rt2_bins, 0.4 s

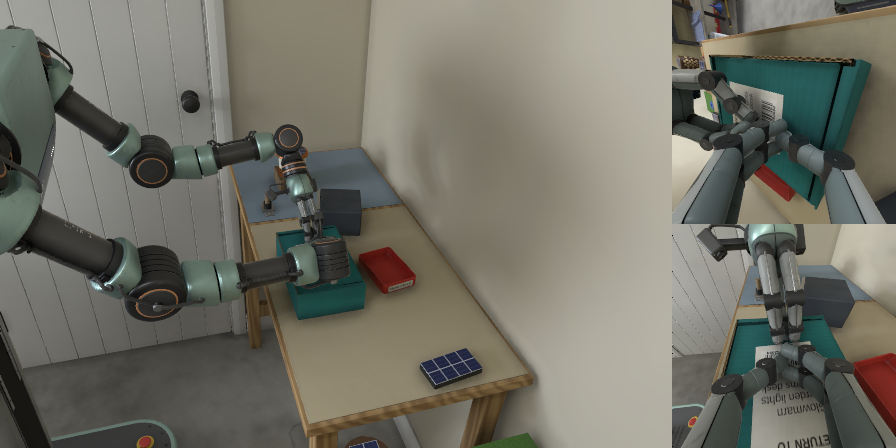R 611 48 93, 11 86 -50, 99 -9 7, 0, tips 0 -4 144, 12 5 146, -12 3 144. L 619 103 82, 9 -64 -76, -1 77 -64, 0, tips 0 0 142, 12 -5 146, -12 -6 146. Base. Camera 335 -926 836, 26 79 -56, 96 -29 4

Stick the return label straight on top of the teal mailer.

0 128 128 129 128 128 128 254 128 128 128 128 128 128 128 128 128 128 139 137 128 128 128 254 128 128 128 128 128 128 128 128 128 128 128 128
